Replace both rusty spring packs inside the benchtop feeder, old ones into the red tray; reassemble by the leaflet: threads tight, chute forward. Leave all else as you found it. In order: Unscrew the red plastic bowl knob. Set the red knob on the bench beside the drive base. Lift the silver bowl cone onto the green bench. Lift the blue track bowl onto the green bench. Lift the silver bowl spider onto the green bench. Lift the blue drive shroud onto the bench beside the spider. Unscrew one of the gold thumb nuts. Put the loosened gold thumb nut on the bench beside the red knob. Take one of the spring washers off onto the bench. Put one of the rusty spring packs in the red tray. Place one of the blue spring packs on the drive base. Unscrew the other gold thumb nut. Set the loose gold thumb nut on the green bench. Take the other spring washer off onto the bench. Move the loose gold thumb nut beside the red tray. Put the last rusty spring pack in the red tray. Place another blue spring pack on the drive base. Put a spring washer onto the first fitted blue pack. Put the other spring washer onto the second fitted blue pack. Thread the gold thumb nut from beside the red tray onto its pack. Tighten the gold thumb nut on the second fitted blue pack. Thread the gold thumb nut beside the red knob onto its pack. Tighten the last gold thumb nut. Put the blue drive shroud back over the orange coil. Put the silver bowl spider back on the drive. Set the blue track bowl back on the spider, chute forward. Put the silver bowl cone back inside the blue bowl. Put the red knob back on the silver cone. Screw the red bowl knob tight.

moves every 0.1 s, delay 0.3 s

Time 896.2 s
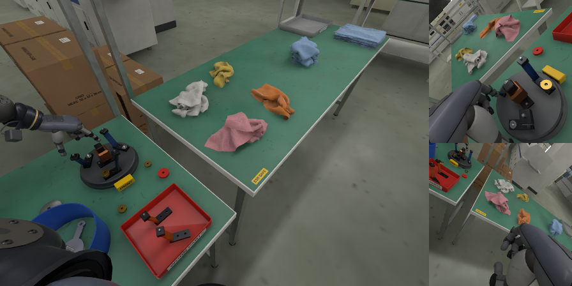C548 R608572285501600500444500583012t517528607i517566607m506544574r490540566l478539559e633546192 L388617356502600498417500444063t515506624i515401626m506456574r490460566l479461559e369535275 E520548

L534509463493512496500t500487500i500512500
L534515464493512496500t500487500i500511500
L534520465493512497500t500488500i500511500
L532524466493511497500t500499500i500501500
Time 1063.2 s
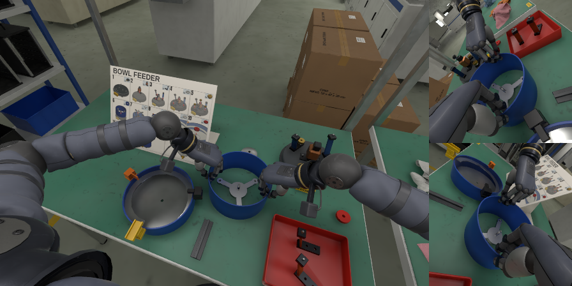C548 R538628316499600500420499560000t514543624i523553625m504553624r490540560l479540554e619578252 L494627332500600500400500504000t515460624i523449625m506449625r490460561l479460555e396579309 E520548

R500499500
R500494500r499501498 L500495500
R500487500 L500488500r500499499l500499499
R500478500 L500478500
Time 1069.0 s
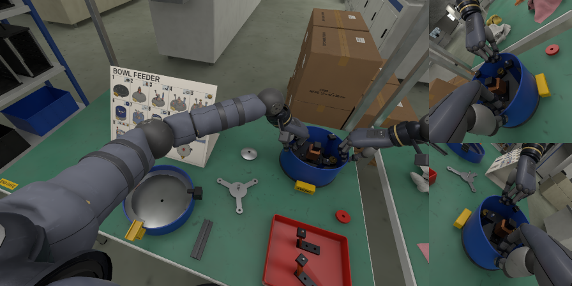C548 R606623345501600506413498550000t514542624i521553625m507553624r490543556l478542551e619572255 L561623356501600506400501494000t515459624i522448626m508449625r490457556l478458551e462579327 E520548

R500499500t500495500i499504500m500504500r500500501 L500499500t500504500i500495500m500495500
R499492500t501487500i501512500m500513500r500497503l500500503 L500492500t500513500i501484499m500485499r500502504l500502504
R499483500i502509500m500510500r500498506l501498505 L500483499t500510500i500488499m500488499r500501504l500501503
R500475500i503507500m501507500r500499504l501498506e505486500 L500475499t500508500i501492499m500492500r500502507l501503504
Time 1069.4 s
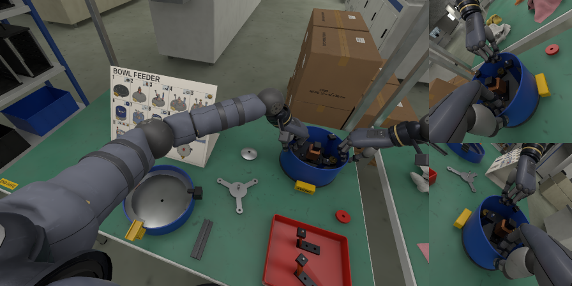C548 R607623345500600506413497550002t513539624i520557625m505556625r490543556l478542551e619572255 L561623356500600506400501494002t515462624i523445626m507445626r490457556l478458551e462579327 E520548

R500472500t501496500r500500506l500499503 L500472500l501501504
R500481500i502501500l500500502 L500481500i501500500r500501505l501501504
Rr500500504l500500502 L500493500r500500502
R500500500r500500502 Lr500500502l500500502
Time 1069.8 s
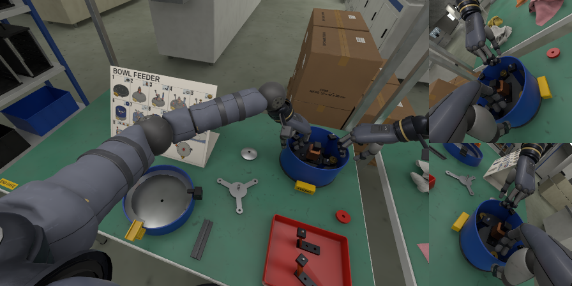C548 R607615345500600507413497550024t514528624i522567625m506567625r490541561l479540556e621567255 L561615356501600506400501494026t515473624i523433625m507433625r490459562l478461555e462575328 E520548

hold
Rl501499501
hold
hold
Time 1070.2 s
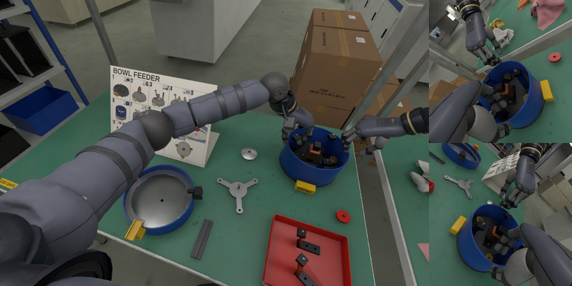C548 R606612345500600506413497550026t515526624i524567625m506567625r490540565l478540558e621567255 L561611356500600506400501494026t515474624i524433625m507433625r490460565l479461559e463574329 E520548

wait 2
R484497497499504500500t500496500i500504500m500504500 L494486499500499500500
R465494494499508500500t500495500i500505500m500506500 L485471498e485486507
R449493491499511499500t500491500i500509500m500510500 L470463496499498500500
R440495490499513500500t500496500i500504500m500504500 L457464494
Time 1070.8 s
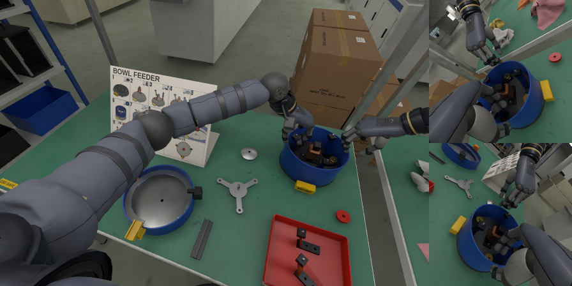C548 R604611345500600506415497552027t515526624i524568625m507568625r490540566l479539559e621567254 L560610355500600506400501493026t515474624i524433625m507433625r490460566l478461559e461574329 E520548

R435499490499513501500t500489500i500510500m500510500 L447468494499498500500
R434501490499514501500t500496500i500503500m500503500 L443472494498497500500
R434504490499514501500t500489500i500511500m500511500 L442476493498497500500
R435506490499514501500t500497500i500503500m500502500e489503517 L441479493498497500500
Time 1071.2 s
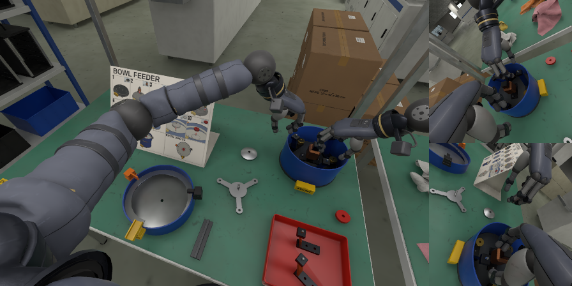C548 R580610341502600504425499566043t515518624i524576625m507576625r490540566l479539559e624568250 L544594354501600506400501490026t515474624i524433625m507433625r490460566l478461559e446569332 E520548

R435509489498515501500t500490500i500510500m500510500e484506522 L440481493498497501500
R436513490499515501500t500488500i500511500m500511500e478512526 L439482493498497501500
R438520490499514501500 L439484493498497501500
R441525491499513501500 L439485493498497500500e447488476
